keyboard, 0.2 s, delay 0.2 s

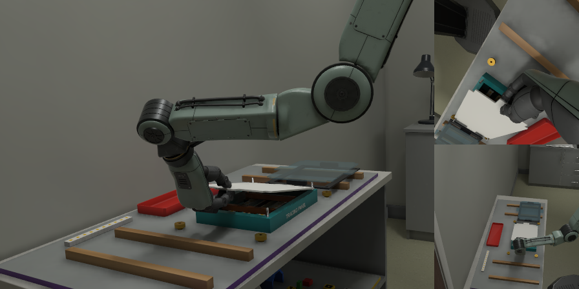R 3 263 1072, 53 25 81, -13 97 -21, 0, tips 19 47 148, 30 63 149, 7 63 147, -13 40 81. Base. Camera 370, -1 15 99, 100 6 0

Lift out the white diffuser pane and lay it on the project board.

> d1 r7 w2 i4 l2
